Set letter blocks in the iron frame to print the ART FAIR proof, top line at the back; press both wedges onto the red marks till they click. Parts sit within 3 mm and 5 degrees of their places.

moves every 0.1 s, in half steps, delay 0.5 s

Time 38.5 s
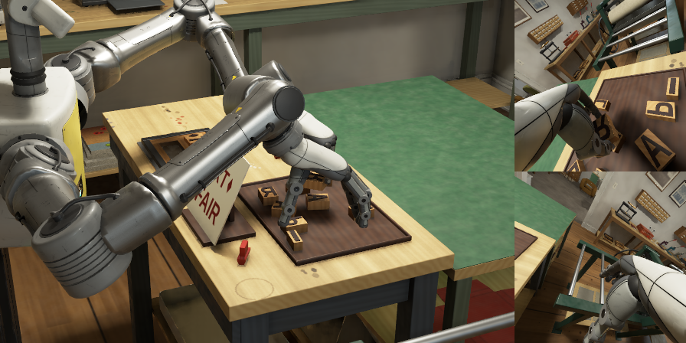C526 R525669551500600500600500509104t509490633i525612635m507613635r489613631e441648492 L530715681503600500412502548029t513481634i516421635m507452568r489454560e460646763

L428500577497570504500t502479496e452540533
L420498588497578504500t502479496
L413498592497584504500t502479496
L413496592497586504500t502479496
L414498594497586504500t502479496
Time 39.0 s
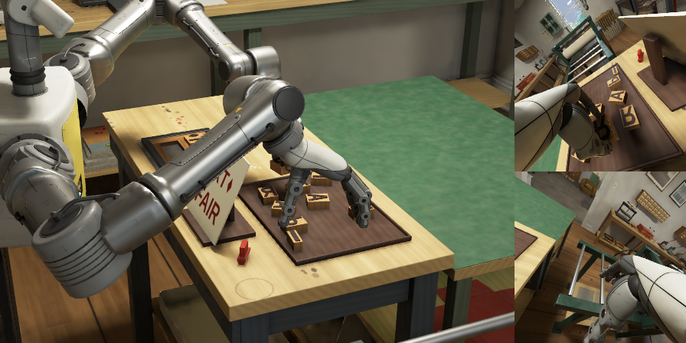C526 R525669550500600500600500509104t509490633i525612635m507613635r489613631e441648492 L512715701503600498454503589029t513481634i516421635m507452568r489454560e437638778

L414500594498586505500t502479496
L414500597500584504500t502479496e488500504
L414500594500584504500t502479496e486496503
L419500589500580504500t501479496e483490502
L427502580503574505500t501479496
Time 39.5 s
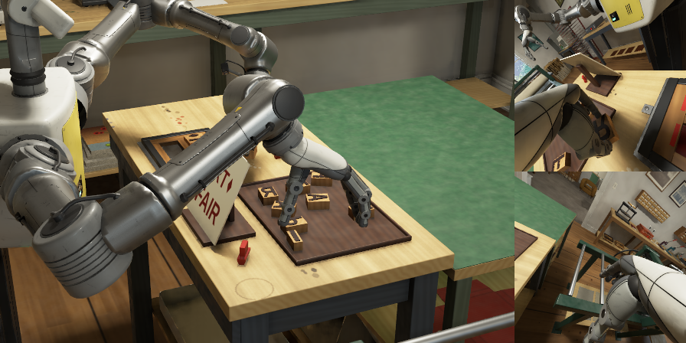C526 R525669551500600500600500509104t509490633i525612635m507613635r489613631e441648492 L492715724501600495521505598029t513481634i516421635m507452568r489454560e424645785

L443508563503558505500t501479496
L457522543502540504500t501479496
L475526525502522504500t501479496
L488522511t501479496
L496512502503504501500t501479496
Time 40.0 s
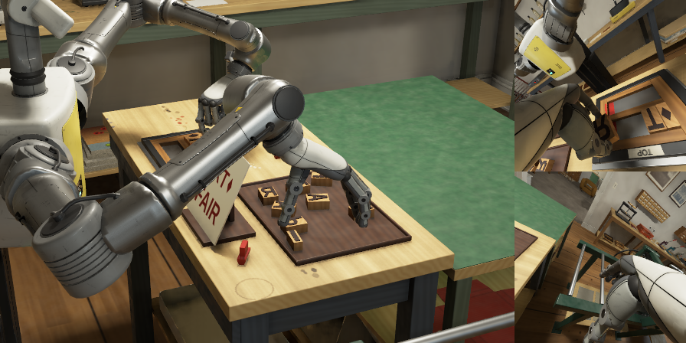C526 R525669551500600500600500509104t509490633i525612635m507613635r489613631e441648492 L471715747496600494580507560029t513481634i516421635m507452568r489454560e417644786

Lt501479496
Lt501479496
Lt501479496
Lt501479496
Lt501479496
